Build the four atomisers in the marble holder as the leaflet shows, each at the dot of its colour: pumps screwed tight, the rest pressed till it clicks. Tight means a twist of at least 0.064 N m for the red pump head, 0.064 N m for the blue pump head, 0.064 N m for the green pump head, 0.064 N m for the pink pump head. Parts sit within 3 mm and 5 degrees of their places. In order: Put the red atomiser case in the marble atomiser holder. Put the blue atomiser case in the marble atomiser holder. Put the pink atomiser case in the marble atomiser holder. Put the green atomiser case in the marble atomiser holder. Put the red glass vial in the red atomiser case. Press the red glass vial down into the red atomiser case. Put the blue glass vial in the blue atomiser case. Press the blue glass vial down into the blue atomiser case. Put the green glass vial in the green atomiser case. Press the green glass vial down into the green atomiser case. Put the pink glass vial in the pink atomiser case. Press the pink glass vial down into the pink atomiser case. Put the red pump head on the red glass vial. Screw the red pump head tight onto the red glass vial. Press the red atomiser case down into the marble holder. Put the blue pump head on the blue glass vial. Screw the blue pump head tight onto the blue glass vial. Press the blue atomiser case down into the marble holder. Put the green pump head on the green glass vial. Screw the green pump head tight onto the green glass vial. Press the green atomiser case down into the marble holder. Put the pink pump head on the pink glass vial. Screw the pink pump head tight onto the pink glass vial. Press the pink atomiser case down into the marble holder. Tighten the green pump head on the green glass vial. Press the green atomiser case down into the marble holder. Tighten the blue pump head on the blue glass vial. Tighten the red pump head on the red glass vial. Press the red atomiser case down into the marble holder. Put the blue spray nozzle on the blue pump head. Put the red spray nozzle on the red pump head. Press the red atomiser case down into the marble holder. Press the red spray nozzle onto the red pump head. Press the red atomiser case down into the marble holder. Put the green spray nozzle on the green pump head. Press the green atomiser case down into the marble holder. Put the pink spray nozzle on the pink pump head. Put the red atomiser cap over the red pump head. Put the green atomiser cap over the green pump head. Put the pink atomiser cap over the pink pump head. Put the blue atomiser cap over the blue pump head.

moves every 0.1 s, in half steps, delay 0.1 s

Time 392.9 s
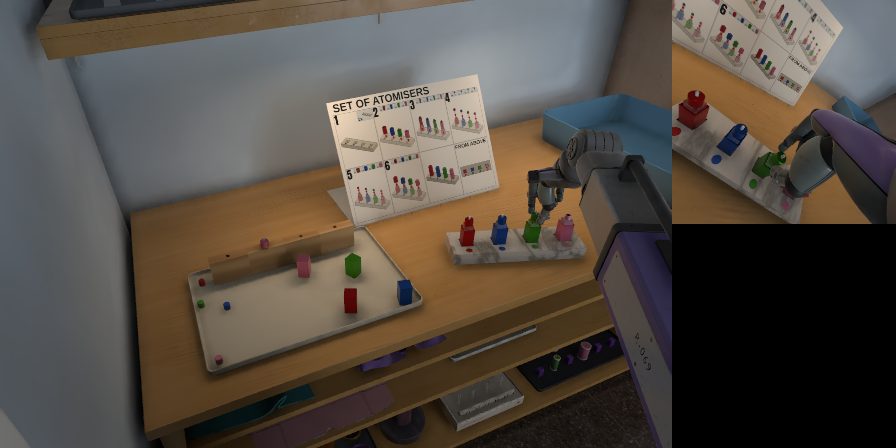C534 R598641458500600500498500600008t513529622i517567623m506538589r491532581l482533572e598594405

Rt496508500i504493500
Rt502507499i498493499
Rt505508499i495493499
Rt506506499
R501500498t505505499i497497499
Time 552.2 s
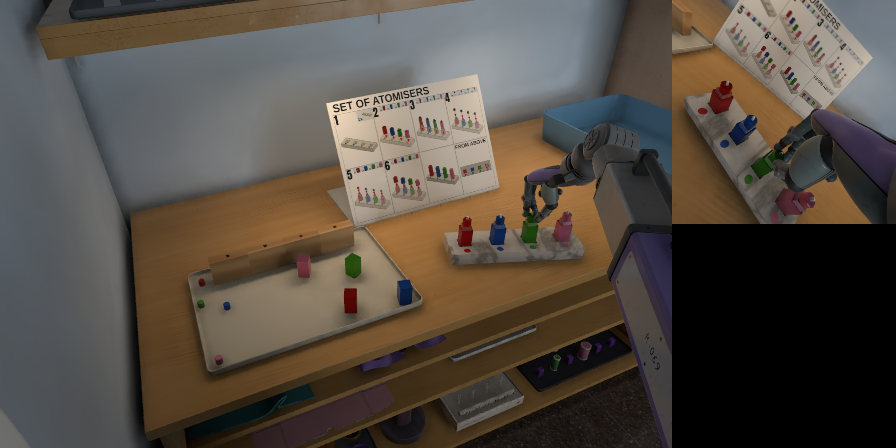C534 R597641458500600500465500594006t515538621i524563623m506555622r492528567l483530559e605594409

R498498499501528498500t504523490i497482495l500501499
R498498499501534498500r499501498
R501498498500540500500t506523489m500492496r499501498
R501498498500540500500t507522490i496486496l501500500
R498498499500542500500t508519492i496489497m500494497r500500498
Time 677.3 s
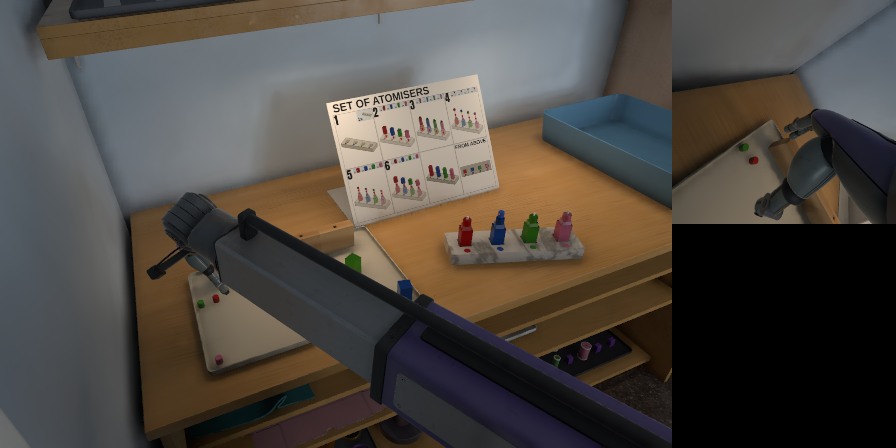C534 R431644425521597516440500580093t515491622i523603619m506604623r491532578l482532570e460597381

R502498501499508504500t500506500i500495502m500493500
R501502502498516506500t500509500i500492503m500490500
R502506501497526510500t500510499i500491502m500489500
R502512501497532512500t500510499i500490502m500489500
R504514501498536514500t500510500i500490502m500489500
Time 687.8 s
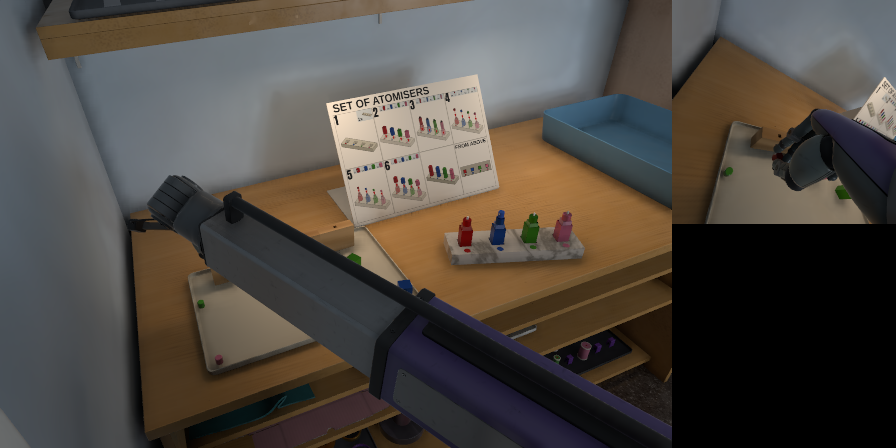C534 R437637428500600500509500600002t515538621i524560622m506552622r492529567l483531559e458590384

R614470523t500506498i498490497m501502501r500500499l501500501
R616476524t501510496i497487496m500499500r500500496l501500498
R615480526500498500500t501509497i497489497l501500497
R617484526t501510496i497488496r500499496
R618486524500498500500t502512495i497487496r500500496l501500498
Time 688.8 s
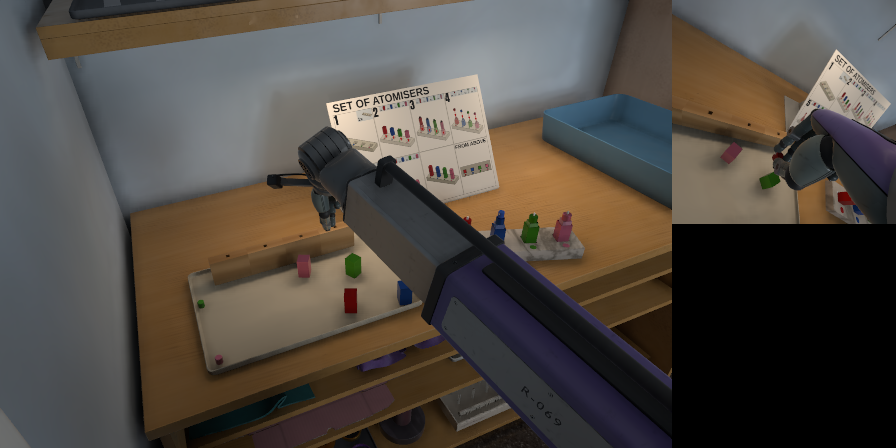C534 R491628441500600500504500600001t515540621i524560622m506551621r492529565l483531557e508583392

R618498524502498499500
R616498524502498501500t502511496i498490497m499500500
R616498524500498500500t502507498i498492498m500502501
R618498524500498500500t501504498i499493498m500504501
R618498524501498498500t501503499i499494499m501504502
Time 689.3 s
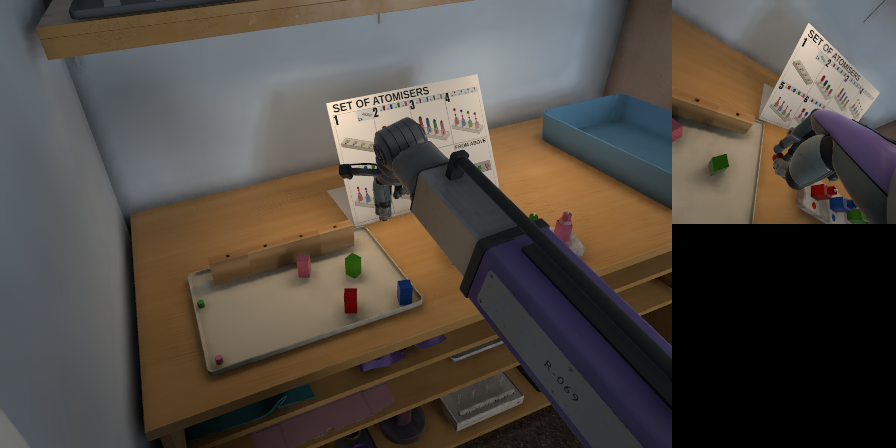C534 R519628447499600500502500600000t514540621i524560622m506551621r492529565l483531557e533583396

R618500524501498498500t501502499i499495499r499500499l500500502
R615502526501498498500r499500501l500500503
R614508523500498500500t501501499i499496499r499500502l500500504
R612516523500498500500t501501500r500501503l501500505
R596522520r500501503l501501505
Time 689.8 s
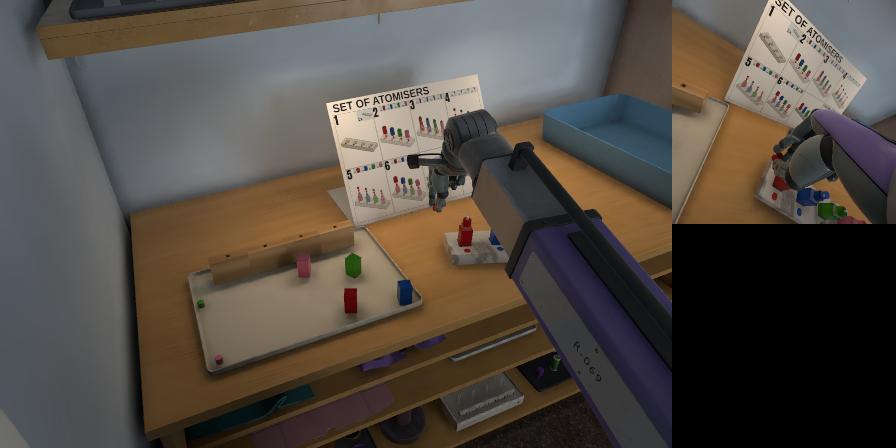C534 R547629453499600500500500600002t515539621i525560622m506552622r492529566l483531559e556584401

R571528515501498498500t501503499
R541526508t500503499
R518516501t500502499i499497499
Rt500501500m500503501r499500500l500500502
Rr500500501l500500503
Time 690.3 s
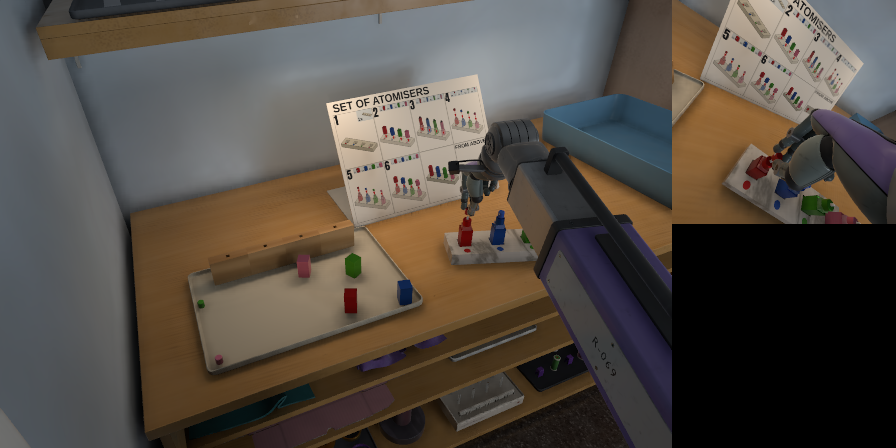C534 R562635457500600500498500600003t515538622i525560622m506553622r492530571l483531563e569589404

hold
hold
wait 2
R498500499r499500500
Rl501501502
Rr500500501
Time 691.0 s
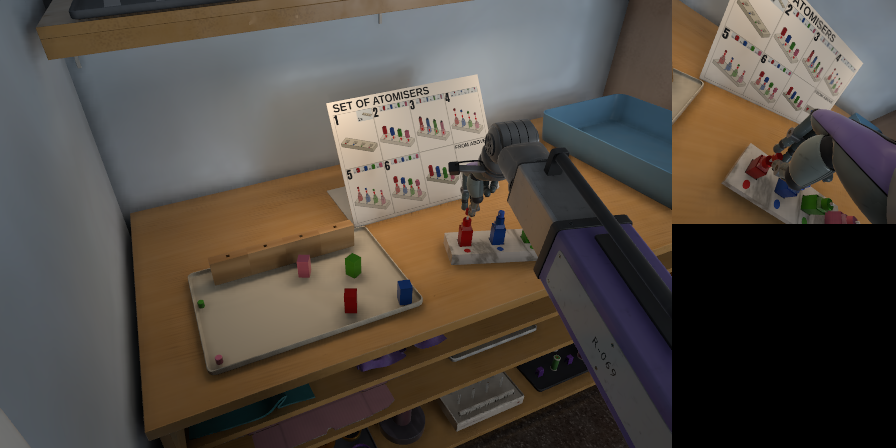C534 R562635457500600500499500600004t515538622i525560622m506554623r492530572l482531565e569589404

R501498498
Ri499498499
hold
R501500498l500500501
R501502498i499497499
Rt501502499m500501500
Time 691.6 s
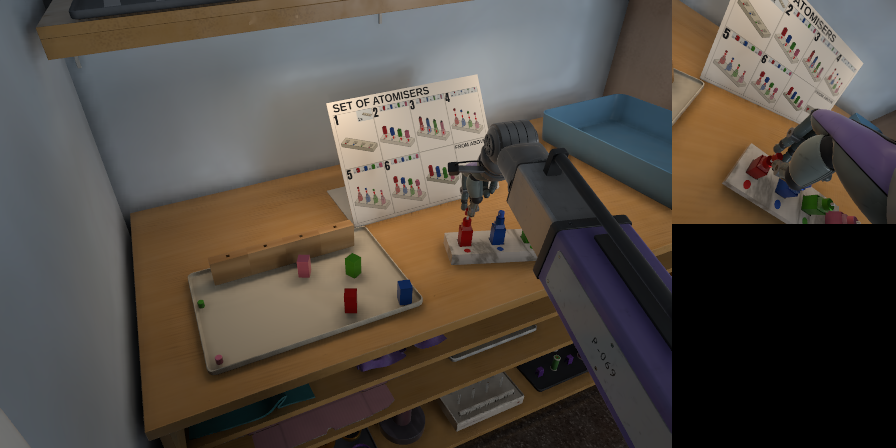C534 R562635457500600500499500600004t515538622i524560622m506554623r492530574l483532566e569589404

Rt501503499i499494499r500500498l501500500
Rt501506498i498492498m500498499r500500497l501500499
Rt502511496i498489497m500496498r500499496l501500497
Rt502514495m500494498r500499496l501500496
R502500501t502510496i498493498m500498499r500499496l501500496
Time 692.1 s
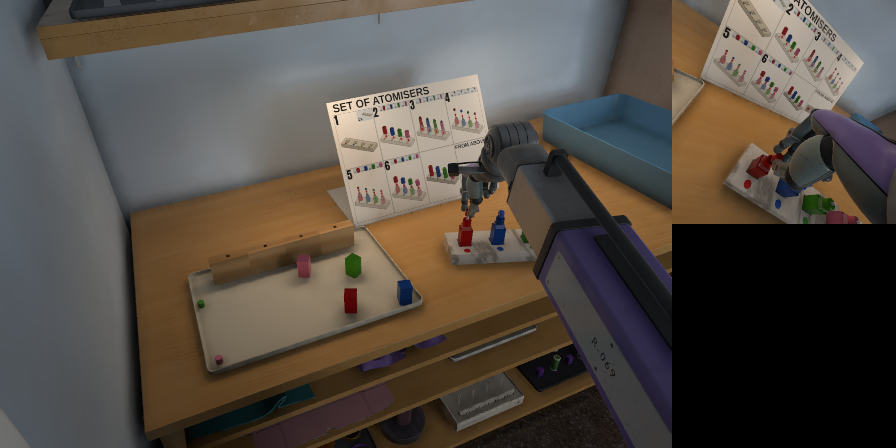C534 R562635457500600500499500600003t515538622i524559622m506553622r492530572l483531565e569589404

Rt501507497i498495498m501500500r500499496l501500496
R502498501t501504498i498496499m500501500r500499496l501500497
R500498500r500500496l501500499
Rt501507498i498491498m500499500l500500501
Rt502513495i498487496m500496498
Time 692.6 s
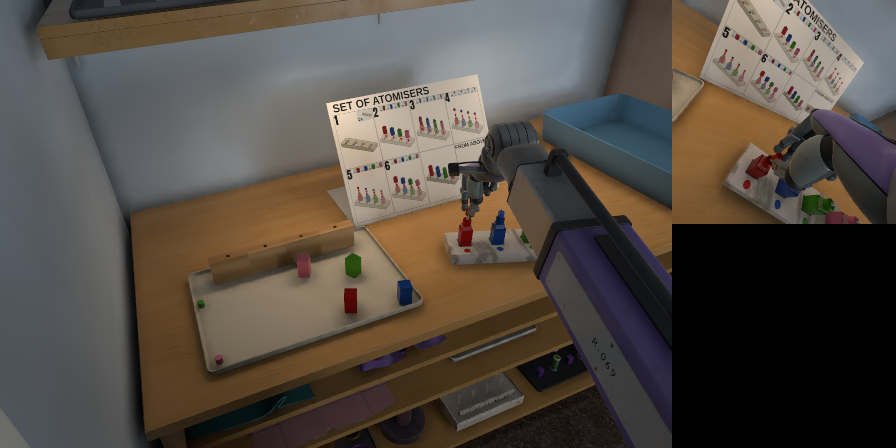C534 R562635457500600500499500600003t515539621i524560622m506553622r492529567l483531559e569589404

Rt502513495i498489497m500497499r499500497l501500500
Rt501509497i499493498m500499500l501500499
R501500498t501507498i498495499m500501501l501500498
R501504498t501505499m500502501
Rt501503499i499497499m500502501r500501499l501500502
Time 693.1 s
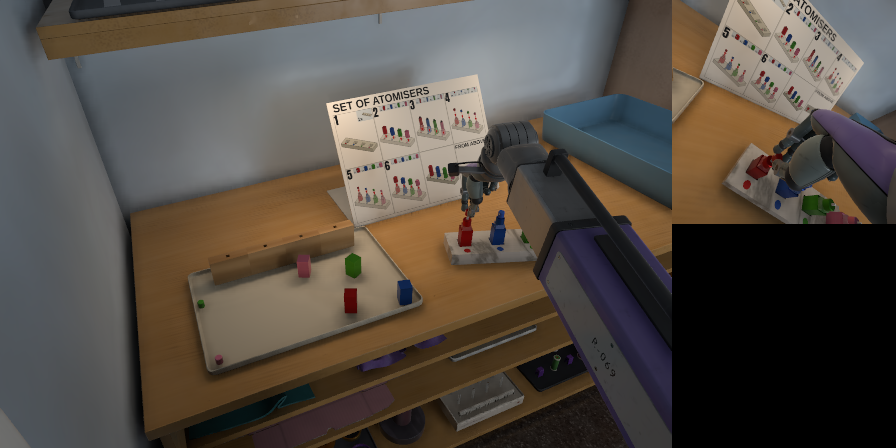C534 R562635457500600500499500600002t515538622i524558622m506553622r492529565l483531558e569589404

R500504500t501503499r500501502l501500504
R500504500t501502499i500498499m500502500r500501504l500500505
R500504500r499500504l500500506
R501504498t501501499r499500504l500501506
Rt501503499r500500503
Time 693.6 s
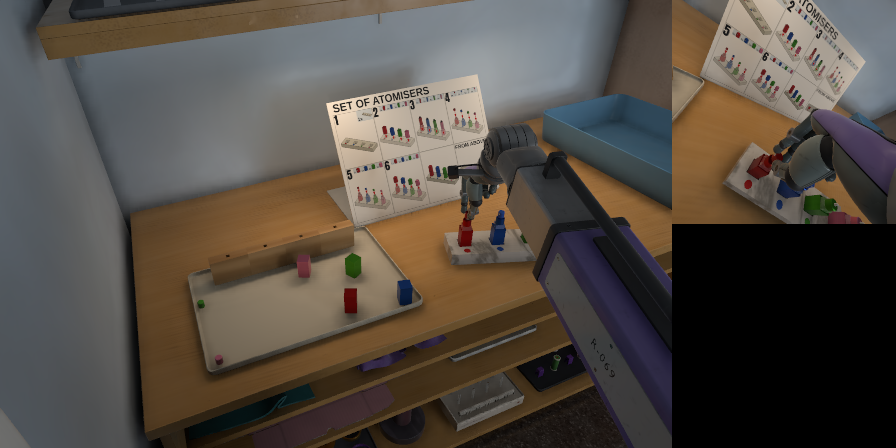C534 R562637457500600500499500600004t515537622i524559622m506554622r492530569l483531561e569591404

R502502499t501505498i498495498m501500500l501501502
R502504501t501507498i498494498m500499500r500500497l501500499
Ri498493498r500499496l501500497
R500498500t501509497i498492498m500498500r500499496l501500496
Rt502513495i498490497m500497499r500499496l501500496
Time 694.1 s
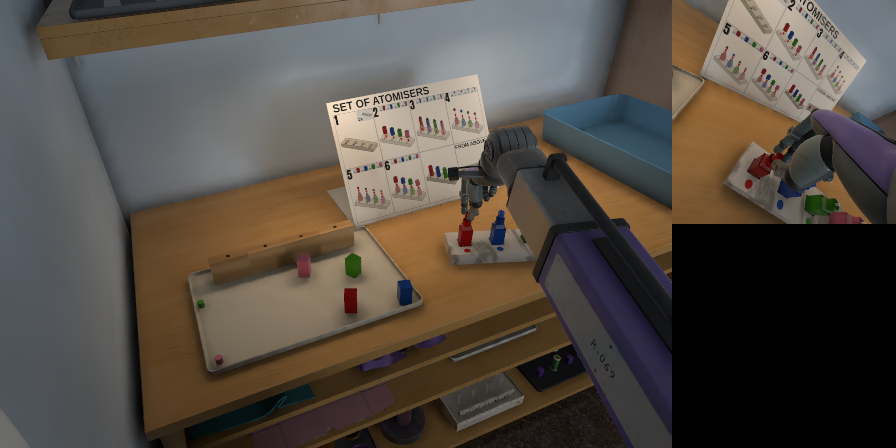C534 R562637457500600500499500600003t515538621i524559622m506553622r492530571l483531563e569591404

Rr500499496l501500497
Rr500500496l501500497
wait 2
Rm500498499r500500497
R501500498
R501502498
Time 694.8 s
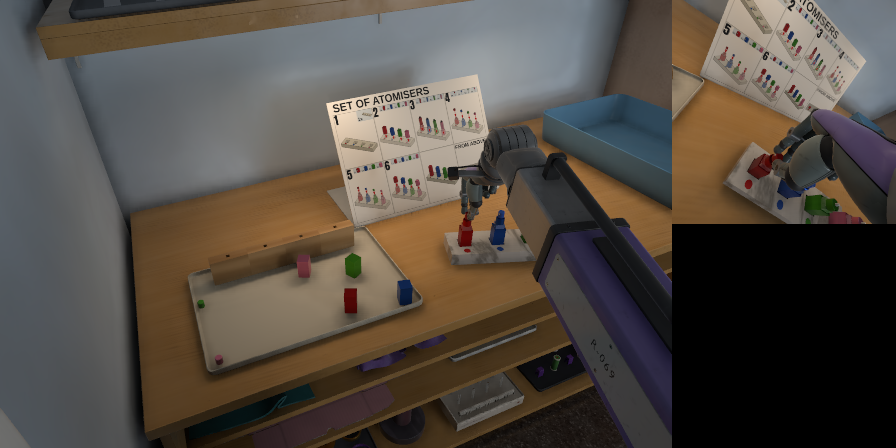C534 R562637457500600500499500600002t515538621i524558622m506552622r492529565l483531557e569591404

R501504498
R500504500
R500506500t502515494i498488497m500497499
R500508500t502516493i498488496m500497498
hold
R500510500t502512496i498492498m500499500
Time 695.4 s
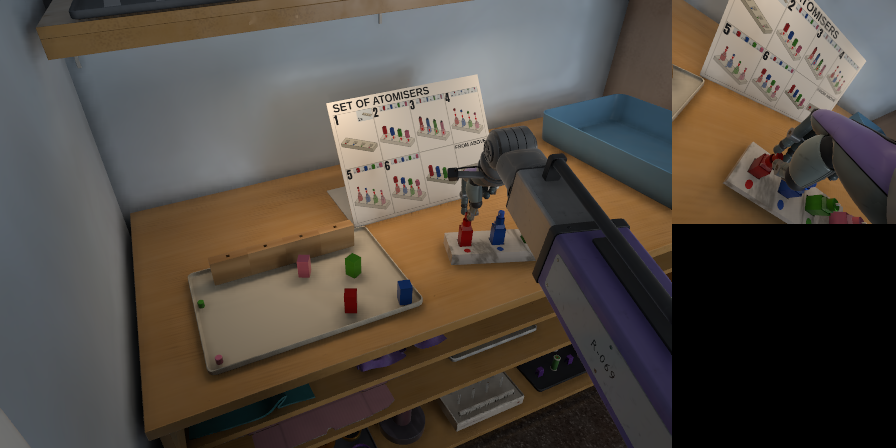C534 R562638457500600500499500600001t515539621i524558622m506552622r493528564l483531557e569591404

R500510500t502510497i498493498m500500501
R500512500t502511496i498492498m500499500
R500512500t502509497i498493498m500501500
R500514500t501506498i499494499m500502501
R500514500t501505499i499495499m500503502
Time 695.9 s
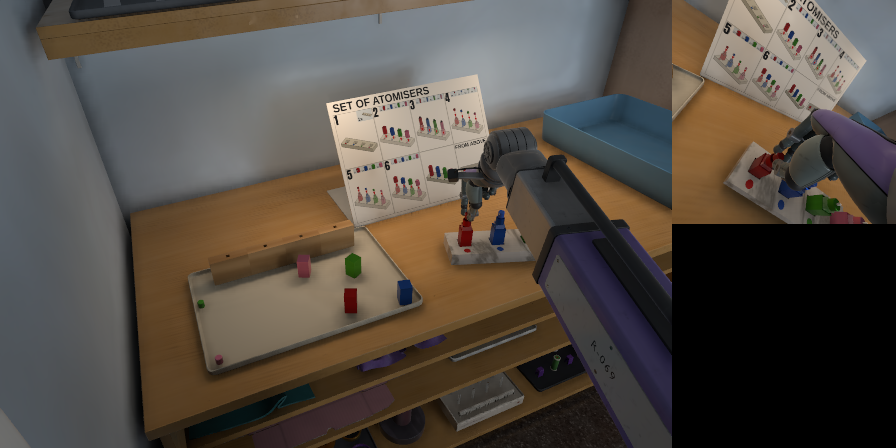C534 R562638457500600501499499600001t515539621i524558622m506552622r493528564l483531557e569592404

R500514500t501504499r499501499l500500501
R501512498i499496499r499501500l500500502
R501514498t502504499i499497500m501504502r499501502l500500504
Rt501503499i499498499r500501503l501500505
R500500500i499499500r500501504l501500506
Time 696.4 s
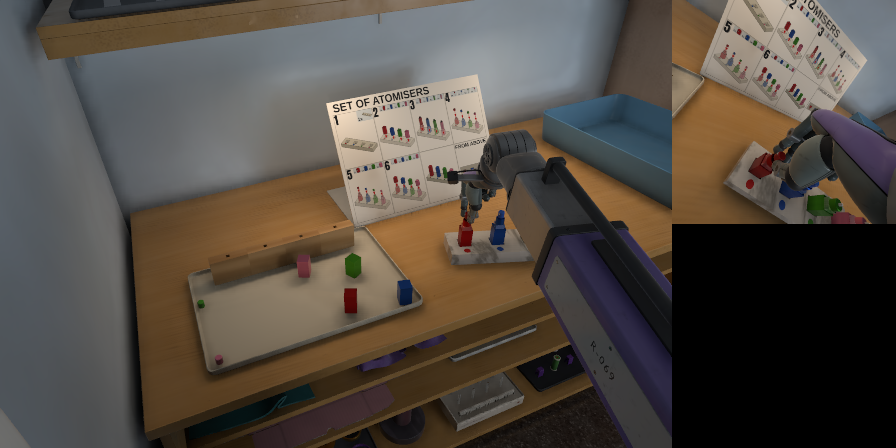C534 R562639457500600501499499600003t515537622i524558622m506551621r492529566l483531559e569593404

Rt501503499m500504502r500500504l501500505
Rl500500504
Rt501502499r499500502l500500503
hold
hold
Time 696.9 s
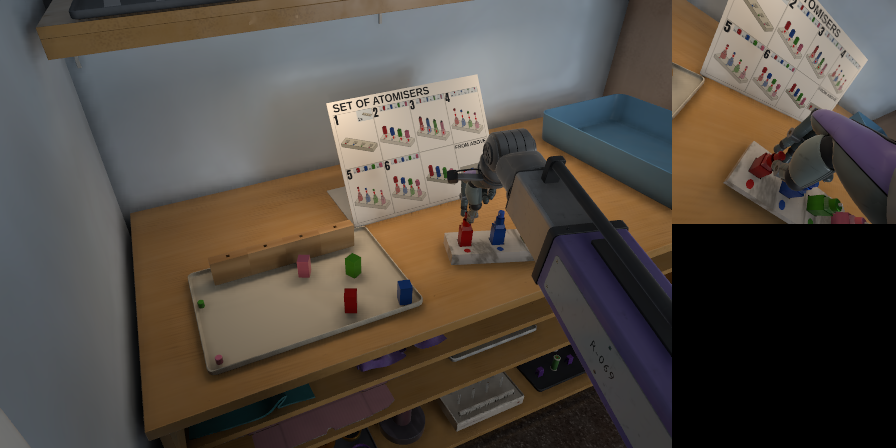C534 R562639457500600500499500600004t515537622i524559622m506552622r492530572l483531564e569592404

R501496498t501507498i499493498m500502501r500500498
R501494498t501509497i499492498m500501500r500499496l501500497
Rt501510497
Rt501505498i498494498r500499496l501500496
Rt502504499i499496499m500501501r500499496
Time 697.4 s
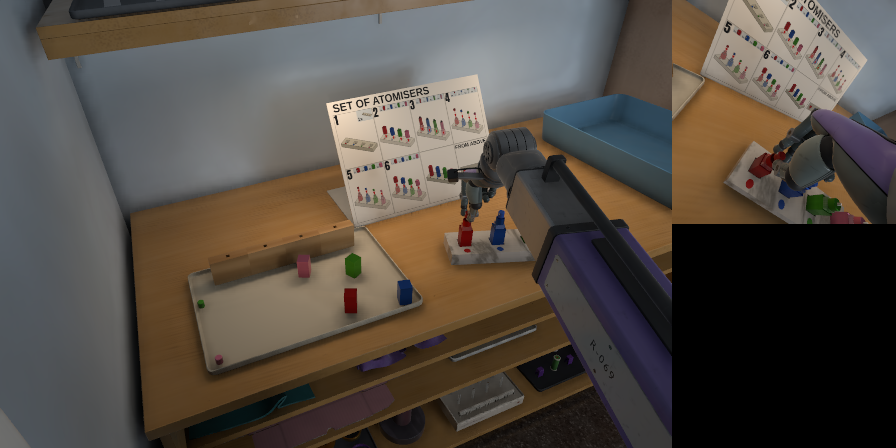C534 R562638457500600500499500600003t514538622i524558622m506553622r492529571l483531562e569592404

Rt502503499i499497499r500500497l501500499
Rm501502501r500501498l501500501
Rt501502499i499498499m500501500r500501500l500500501
Rt499500500i500499500m500499499r500500501
Ri500499500m500500499
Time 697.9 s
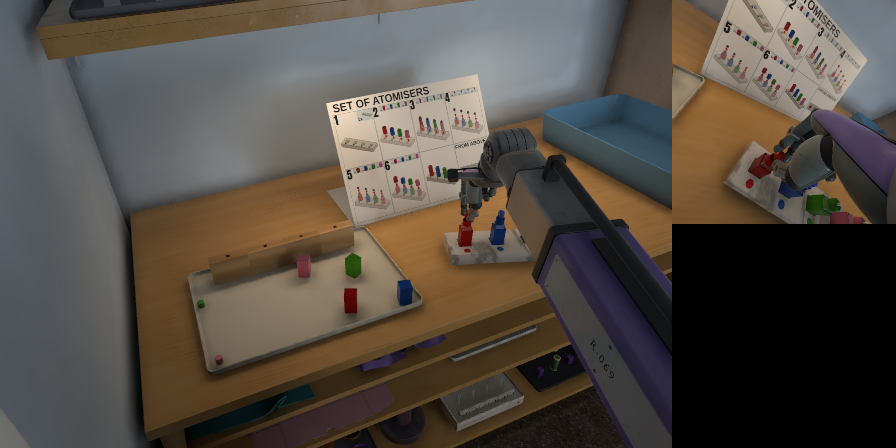C534 R562638457500600500499500600005t515537622i524560622m506554622r492529568l483531560e569592404

Rt499499500i499500500m500501500
Rt500499500i499501500m500502500
Rt500498499m500502500
Rt500495500i500505501m500506501
Rt501492500i500508500m500511501r500501503l500500502
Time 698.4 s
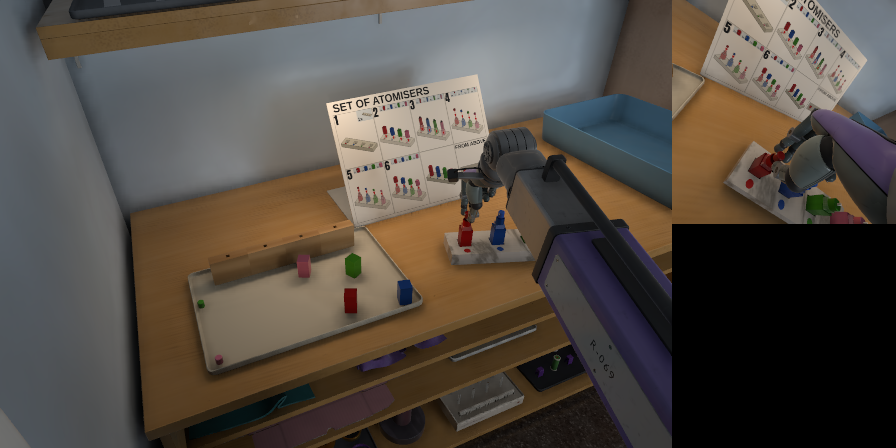C534 R562638457500600500499500600008t514535622i523561623m506555622r492529569l483531561e569592404

Rt501490501i500510501m500514501r499501506
Rt501489500i500511500m500514500r499502506l500501508
Ri500507500r500501505l500502507
Ri500503499r500501503l500502507
Rl500501502
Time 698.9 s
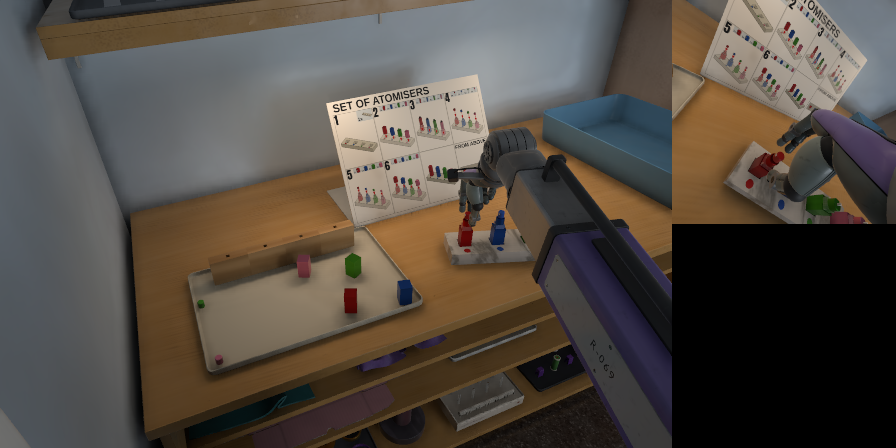C534 R562638457500600500499500600037t515522622i524575624m506573623r491531577l482532568e569592404

Rl500500502
R500508500
R499528502500502500500
R497544503
R497550503l500501501
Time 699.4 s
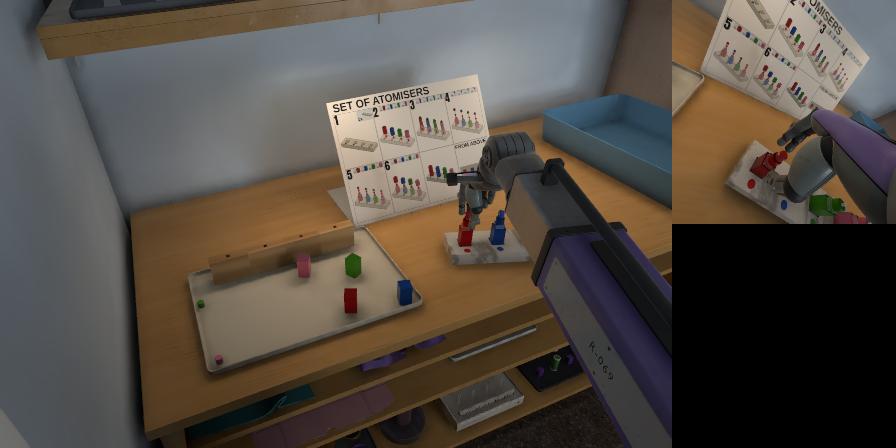C534 R562642457500600500499500600038t515521622i523574623m506574623r491531578l482532570e569593404

R498536501
R500518500
R501504498
hold
hold
Rt500501500i500499500m500499500
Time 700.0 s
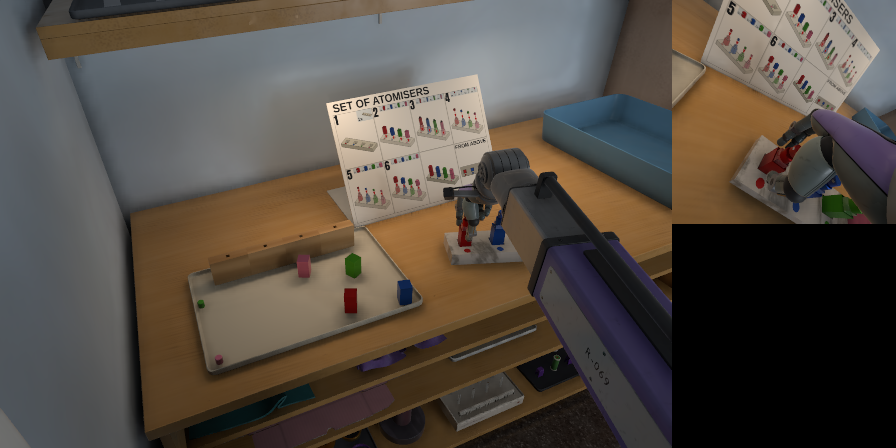C534 R562648458500600500499500600038t515521622i523574623m506574623r491531578l482532570e568600405

Rt500505500i500496500m500496500
hold
Rt500504500i500496500m500496500
Rt500504500i500496500m500496500
Ri500496500m500496500
Rt500503500i500496500m500496500
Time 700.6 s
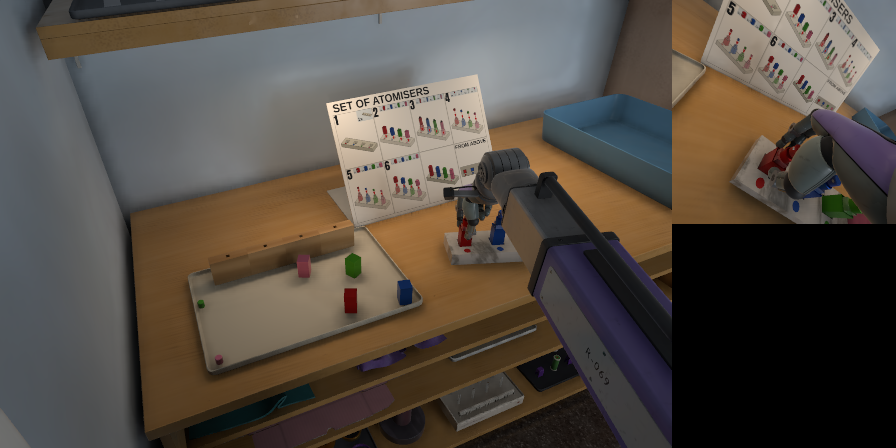C534 R562648458500600500499500600026t515527622i523568623m506568623r491531578l482532570e568600405

Rt500504500i500496500m500496500
Rt500501500i500496500m500496500
Rt500499500i500496500m501500500
Rt500506498i500498499m500498499
Rt501516495i499494498m500494497r500499496l501499498
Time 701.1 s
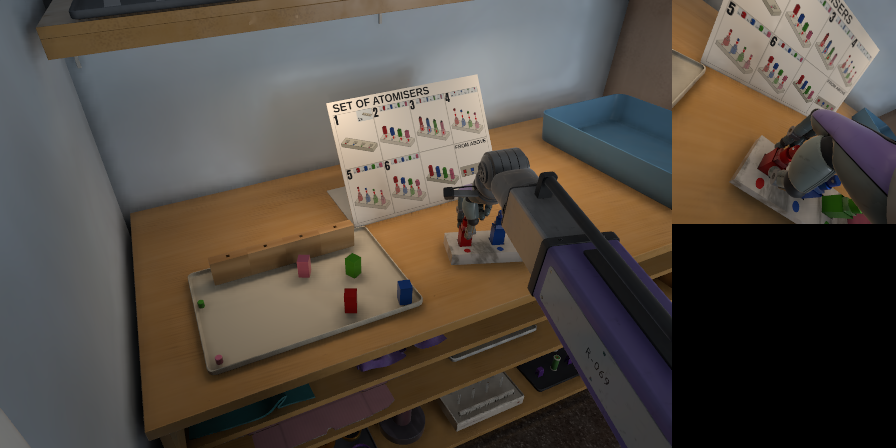C534 R562648458500600500499500600022t515528622i524565623m506565623r491531578l482532570e568600405

Rt502524491i498490497m499489495l501499496
Rt503524491i498489497m499488496r500499496l502499496
R500498500i499488497m499488496r500499496l502500496
Rr500499496l502500496
Rr500499496l501499496
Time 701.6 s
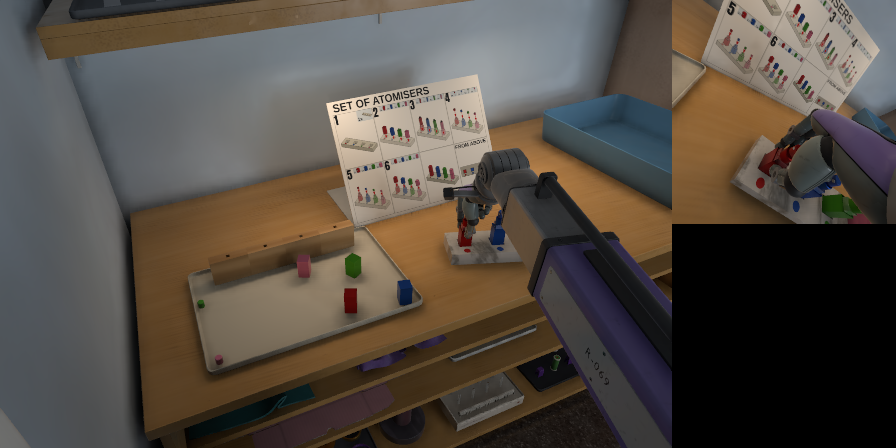C534 R562648458500600500499500600019t515530622i524564623m506564623r492530574l483531565e568600405

Ri498489497m500489495r500499496l501499496
Rr500499496l500499496
hold
R500496500r500499496l500500498
R501494498502502501500r500500496
R501492498
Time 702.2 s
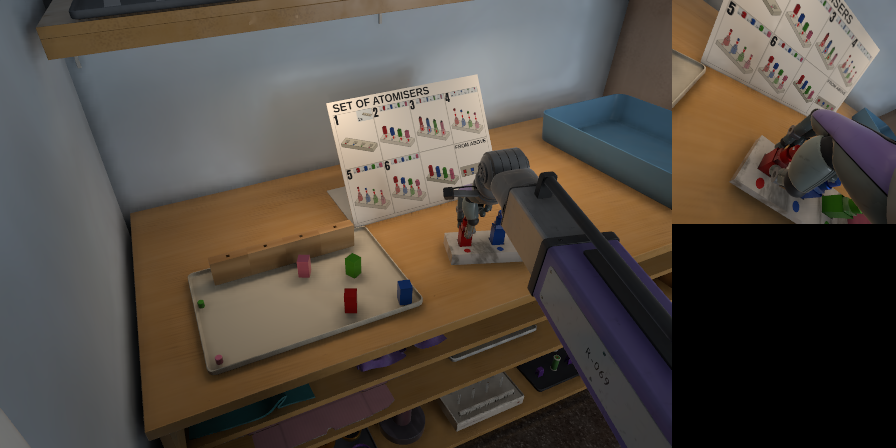C534 R562648458500600500499500600019t515530622i523563623m506563622r492528568l483530558e568600405

hold
Rr500500497l500501499
hold
hold
R500496500
hold
R501498498
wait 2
Rt502518494i499492498m500492497
Rt501506498i500497499m500497499
Rt500499500i500501500m500501500r500500501
Rr500500501
Rt500499500i500501500m500501500r500500499
Rr500500499
R500498500t500497500i500503500m500503500
Rt500493500i500506500m500506500r500500503l500499504
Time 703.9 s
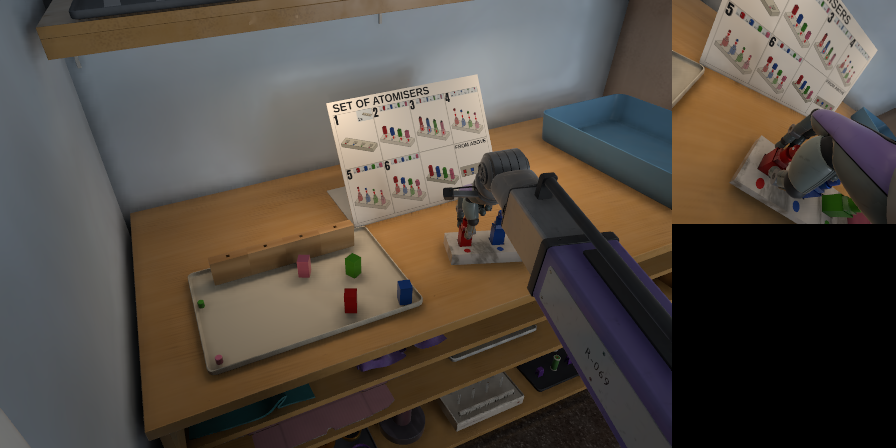C534 R562648458500600501500499600023t515528622i524566623m506566623r492528565l483531556e568600404

Rt500494500i500506500m500506500l499500505
Rt500497500m500505500r499502509l500500509
Ri500502500l500500505
Rm500501500r500501505l500501508
R501496498i500501500r500501503
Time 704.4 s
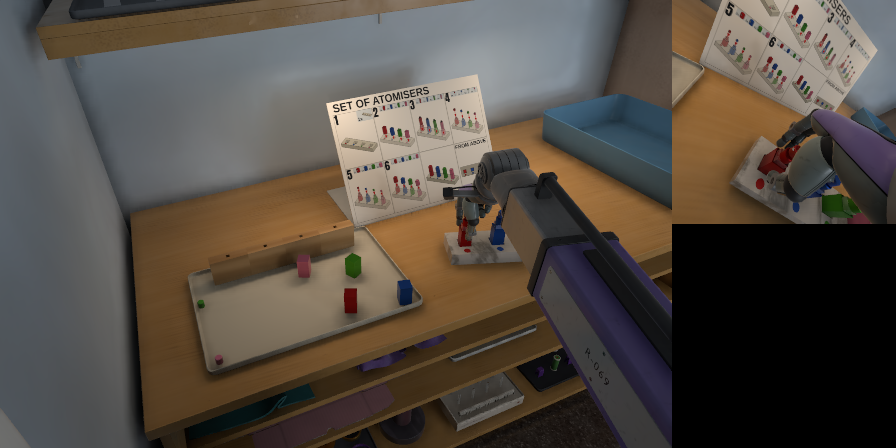C534 R562648458500600501500499600036t515522622i524572623m506573623r491530573l482531564e568600404

R501482498r500501503l500502505
R501464498l500501502
R500444500r500501502l500501502
R500434500
R500438500
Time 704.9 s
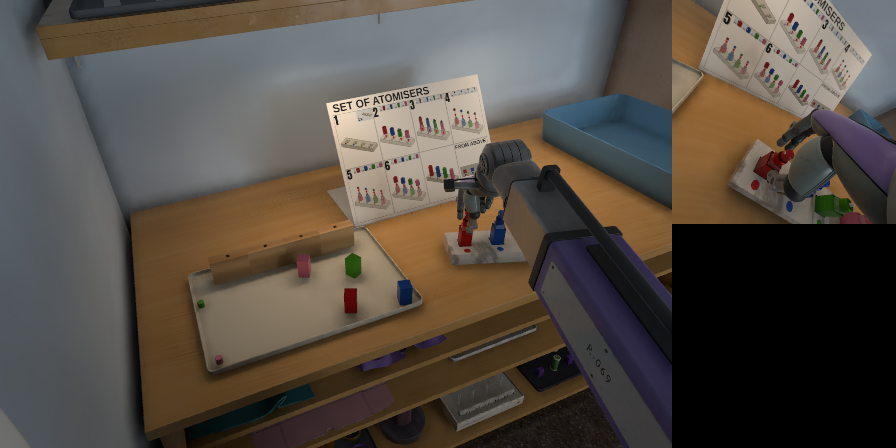C534 R562642458500600501500499600036t515522622i524573623m506573623r491531578l482532569e568595404

R501454498l500500501
R501474498498500499500
R499488498
hold
hold
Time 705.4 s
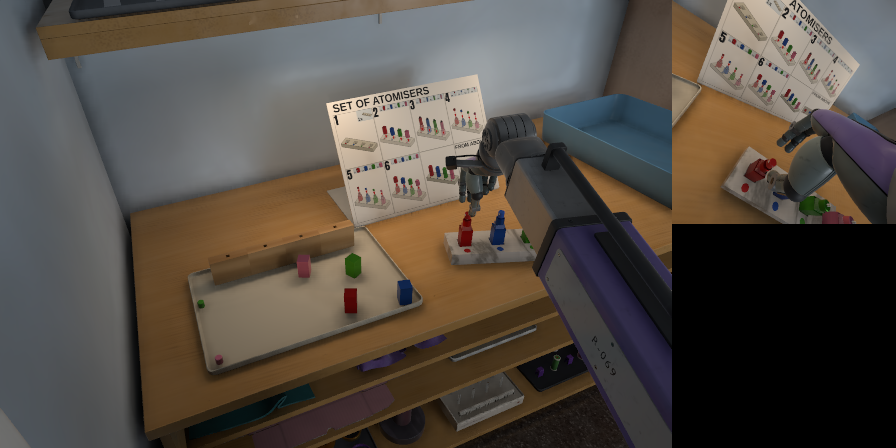C534 R562632457500600500500500600036t515522622i524573623m506573623r492532579l482532570e568587405

hold
R502510499t500504500i500498500m500496500
R503520497t500505500i500496500m500495500
R503524497
R501520496500498500500t500501500i500501500m500499500r500500499
R501514498t501507499i500498500m500496499r500499498l501500499
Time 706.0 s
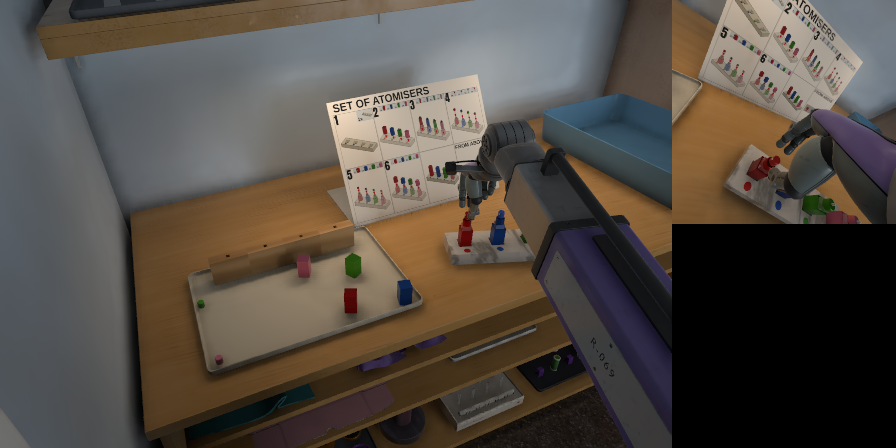C534 R562635457500600500500500600028t515526622i524570623m506569623r492532579l482532570e568589405

R501506498t500501500i500499500m500499500r500500499l501500500
Rt500502500i500499500m500498500
Rt499497500i500499500m500502500l500500501
hold
Rt500498500
R500498500
hold
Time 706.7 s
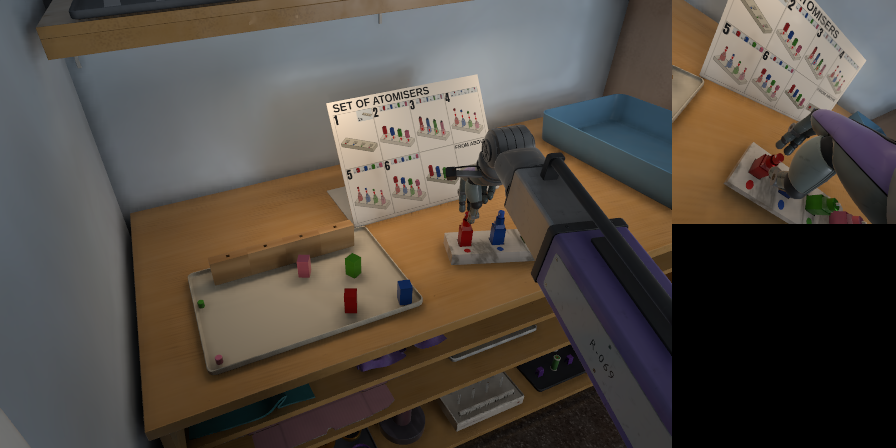C534 R562637457500600500499500600026t515527622i524568623m506568622r492532578l482532570e568591404

hold
hold
R500498500
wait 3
Rt500503500i500498500m500497500
Rt500504500i500496500m500496500
Rt500504500i500496500
Rt500504500i500496500m500496500
Rt500503500i500496499m500496500
Rt500503500i500496499m500496500
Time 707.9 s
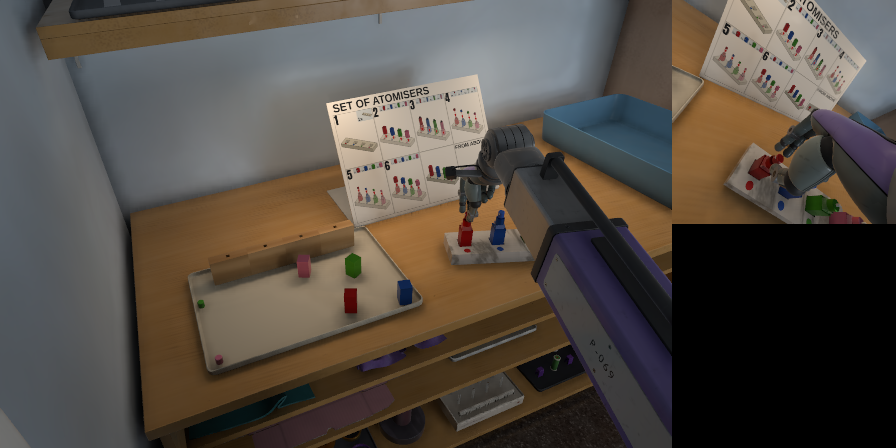C534 R562637457500600500499500600017t515532622i524563623m506563623r492532578l482532570e568591405

Rt500503500i500496499m500496500
Rt500504500i500499500m500496500
Rm500496500
Rt500504500
Rt500499500m500501500
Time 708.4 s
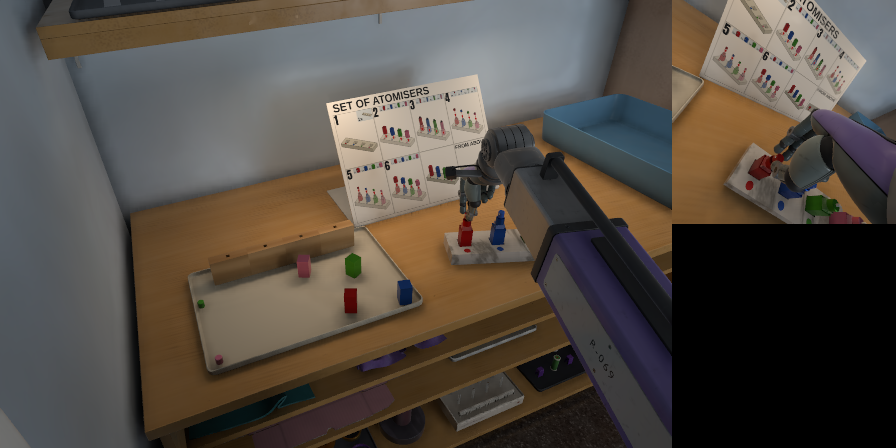C534 R562637457500600500499500600008t516536622i524560622m506558623r492532578l482532570e568591405

Rm500501500
Ri500499500
hold
hold
Ri500498500
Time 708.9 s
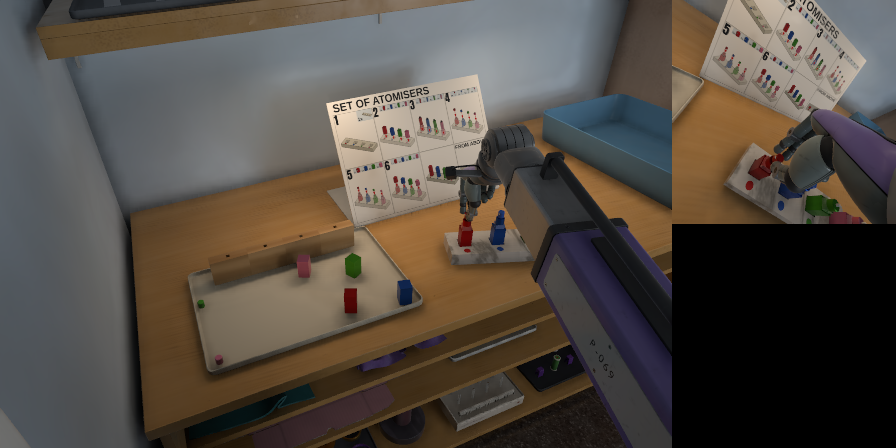C534 R562637457500600500499500600010t515535622i524559622m506559623r492532578l482532570e568591405

Rt500505499i500499500m500497499
Rt501513496i499496499m499493498r500499496l501500498
Rt500501500i500499500m500499500r499500500l500500501
Rt500506498i499495499m500497499r500499499l501500500
Rt501514494i498491497m500494497r500499496l501500497
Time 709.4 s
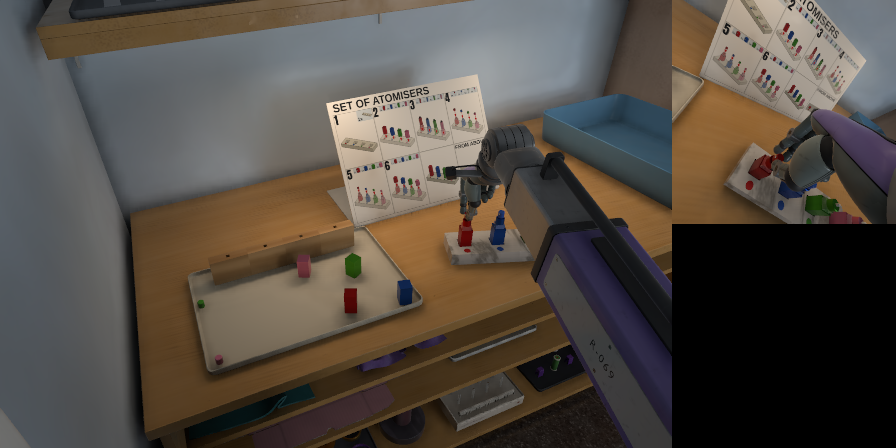C534 R562637457500600500499500600006t515537622i524559622m506557623r491531577l482532570e568591405

Rt502519492i498489497m499491496r500499496l502499496
Rt503518492m499492496r500499496
Rt503518492i498489497m499492496r500499496l502500496
Ri498491497r500499496l502500496
Rt502511496i499495498m500496498r500499496
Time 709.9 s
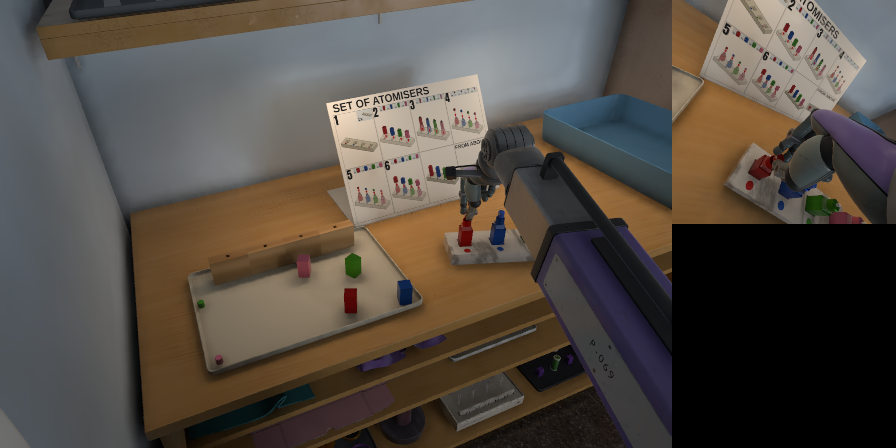C534 R562637457500600500499500600003t515538621i524556622m505555622r492530572l483531564e568591405

Rt502510497m501497499r500499496l501499496
Rt502509497i499496499m501498499r500499496
Rt502509497r500499496l500500497
R500496500t501508497i499497499m500498499r500500496
Rt501507497l500501499
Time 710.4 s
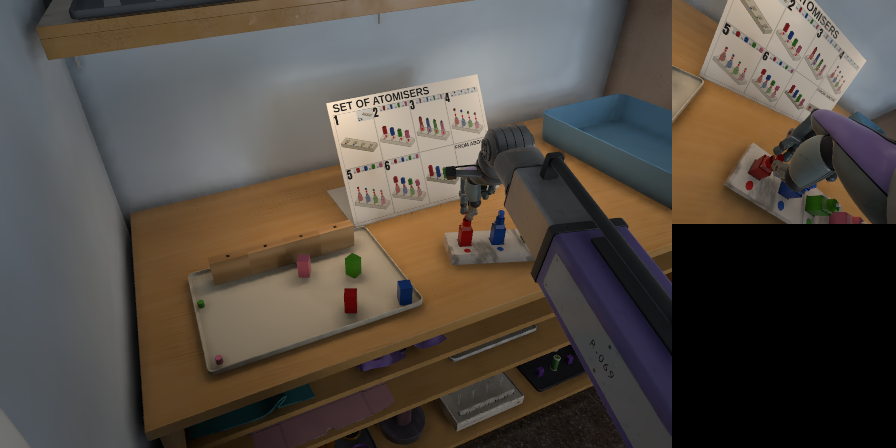C534 R562637457500600500499500600005t515537622i524557622m506556622r492528568l483530559e568591405

hold
R501500498r500501498
R501502498t502509497i499496499m500497499r500501497
R501504498t502510497i499495499
Rm500496498l501500500
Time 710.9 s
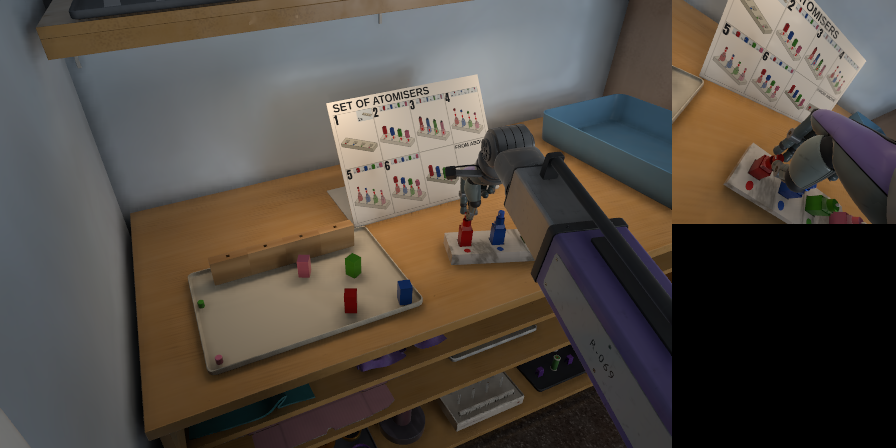C534 R562637457500600500499500600005t515537621i524557622m506556622r492529565l483531557e568591405

R500502500
R500504500t502511496
hold
R500506500t502512495i499494498
Rt502513495m499496498
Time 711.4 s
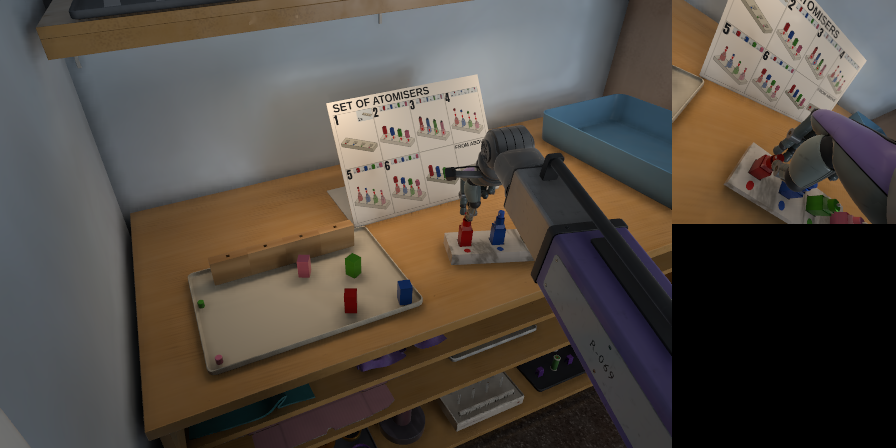C534 R562638457500600500499500600004t515537621i524557622m506556622r492529565l483531557e568591405

R500508500i498493498
R500508500t503515494i498492498m499494498
R500510500t503518493i498490497m500493498
R502510501
R502510501t503516493i498492497m500495497
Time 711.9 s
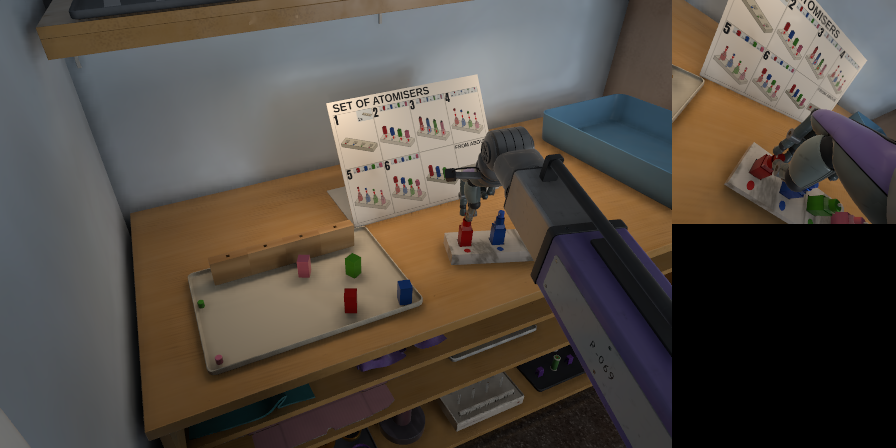C534 R562638457500600500499500600002t515538621i524555621m506555622r492529565l483531557e568592405

R500512500t503513495i498494498m500496498
R500514500t502510497i498495499m500498499
Rt502509497i498496499
R502514501
R500514500m500499500
